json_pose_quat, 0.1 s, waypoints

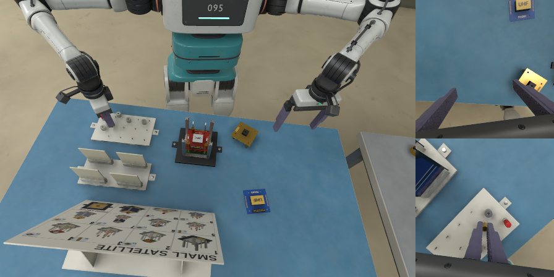R 322 -391 892, -1 0 -100, -91 -42 1, 11. L 449 269 988, 0 0 -100, 0 -100 0, 128. Base. Camera 834 -138 1603, -50 13 -86, 12 99 8
{"right": {"position": [0.322, -0.391, 0.892], "rotation": [0.002, 0.841, -0.541, -0.002], "gripper": 0.011}, "left": {"position": [0.449, 0.269, 0.988], "rotation": [0.000, -1.000, 0.000, 0.000], "gripper": 0.128}, "base": [0.000, 0.000, 0.000]}

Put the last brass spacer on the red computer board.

{"right": {"position": [0.322, -0.388, 0.902], "rotation": [-0.002, 0.841, -0.541, -0.001], "gripper": 0.000}, "left": {"position": [0.449, 0.269, 0.989]}}
